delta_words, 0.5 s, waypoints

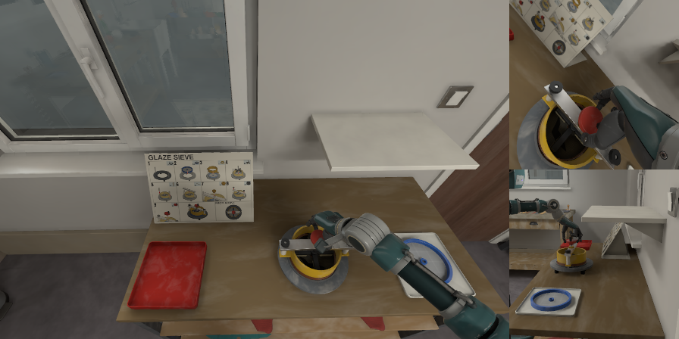R 205 648 339, 1 100 0, -33 0 95, 65, tips 15 11 124, 24 102 125, 6 79 125, -10 40 66, -21 39 60. Base. Camera 819, 0 71 71, 100 0 0

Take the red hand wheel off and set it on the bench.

R up 4 near 1 close 31t506560474i498461500m498466486r500500495l501500494 B500500500
